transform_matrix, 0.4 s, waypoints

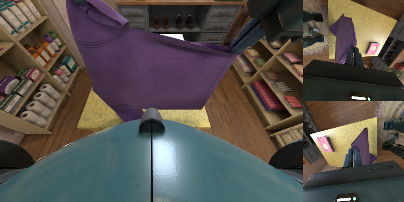R 345 -195 1141, 36 -1 -93, -93 -1 -36, 5. L 358 122 1228, 35 1 -94, 94 -1 35, 4. Base. Head 0 56. Camera 100 0 1281, 56 0 -83, 0 -100 0
right matrix: 0.005 -0.933 0.359 0.345 -1.000 -0.008 -0.005 -0.195 0.008 -0.359 -0.933 1.141; gripper: 0.005
left matrix: 0.007 0.935 0.354 0.358 1.000 -0.010 0.006 0.122 0.009 0.354 -0.935 1.228; gripper: 0.004
base: 0.000 0.000 0.000
head: 0.002 0.979

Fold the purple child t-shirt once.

right matrix: 0.005 -0.942 0.335 0.377 -1.000 -0.007 -0.005 -0.194 0.007 -0.335 -0.942 1.120; gripper: 0.006
left matrix: 0.008 0.921 0.390 0.395 1.000 -0.011 0.005 0.122 0.009 0.390 -0.921 1.206; gripper: 0.006
head: 0.000 0.976
